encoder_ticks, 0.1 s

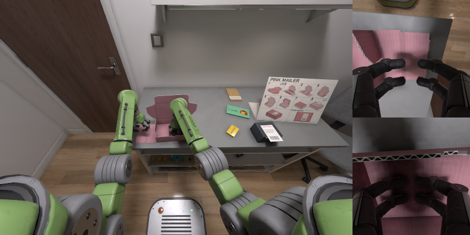R joints -22 7 64 28 42 -123 -30, 546 -13 -1, 1 0 -100, -7 100 0, 12, tips 19 -14 130, 18 14 130, -18 14 130, -18 -14 130. L joints 4 -7 85 29 54 -138 -37, 529 222 62, -1 -3 -100, -7 100 -3, 19, tips 18 18 131, 18 -18 130, -18 -18 130, -18 18 131. Torso joints 637. Base. Head 0 50. Camera 108 0 680, 64 0 -77, 0 -100 0
1802,2132,2773,2371,2532,649,1710,12,19,-14,130,18,14,130,-18,14,130,-18,-14,130,2092,1965,3019,2382,2667,473,1628,19,18,18,131,18,-18,130,-18,-18,130,-18,18,131,637,0,0,2048,2047,2617

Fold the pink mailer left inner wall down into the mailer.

1802,2138,2754,2369,2524,664,1702,13,19,-15,131,18,14,131,-18,14,131,-18,-15,131,2188,1991,2936,2394,2701,532,1508,19,18,18,131,18,-18,130,-18,-17,130,-18,18,131,636,0,0,2048,2047,2617
